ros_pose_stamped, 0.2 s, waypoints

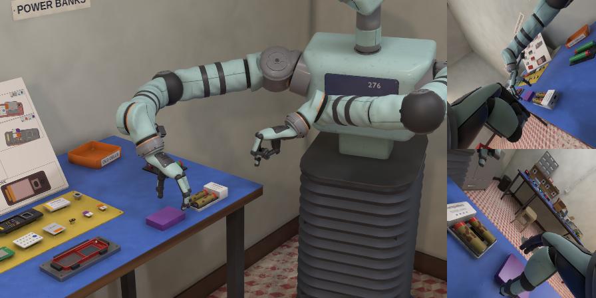R 557 -336 866, 0 -1 -100, 30 95 0, 68, tips 13 -1 104, 17 79 105, 3 80 105. L 384 -193 908, 30 -29 -91, -66 62 -42, 0, tips 18 -37 67, 15 -38 104, 5 -36 62. Base. Camera 1739 282 1529, -86 -36 -38, -38 92 -1
right_pose: {position: {x: 0.5570, y: -0.3360, z: 0.8657}, orientation: {x: 0.153, y: 0.988, z: -0.003, w: 0.002}}
right_gripper: {position: 0.0683}
right_thumb: {thumb_x: 0.0126, thumb_y: -0.0011, thumb_z: 0.1044}
right_index: {index_x: 0.0175, index_y: 0.0794, index_z: 0.1052}
right_middle: {middle_x: 0.0030, middle_y: 0.0802, middle_z: 0.1053}
left_pose: {position: {x: 0.3838, y: -0.1931, z: 0.9076}, orientation: {x: -0.387, y: 0.896, z: -0.198, w: 0.084}}
left_gripper: {position: 0.0000}
left_thumb: {thumb_x: 0.0180, thumb_y: -0.0369, thumb_z: 0.0675}
left_index: {index_x: 0.0150, index_y: -0.0376, index_z: 0.1037}
left_middle: {middle_x: 0.0052, middle_y: -0.0362, middle_z: 0.0624}
base: {forward: 0.0000, left: 0.0000, turn_left: 0.000}

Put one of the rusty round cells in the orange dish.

right_pose: {position: {x: 0.5480, y: -0.3331, z: 0.8722}, orientation: {x: 0.152, y: 0.988, z: -0.002, w: 0.000}}
right_thumb: {thumb_x: 0.0126, thumb_y: -0.0020, thumb_z: 0.1045}
right_middle: {middle_x: 0.0030, middle_y: 0.0809, middle_z: 0.1054}
left_pose: {position: {x: 0.3839, y: -0.1932, z: 0.9075}, orientation: {x: -0.388, y: 0.896, z: -0.198, w: 0.084}}
left_thumb: {thumb_x: 0.0180, thumb_y: -0.0374, thumb_z: 0.0676}
left_index: {index_x: 0.0151, index_y: -0.0383, index_z: 0.1043}
left_middle: {middle_x: 0.0052, middle_y: -0.0363, middle_z: 0.0624}
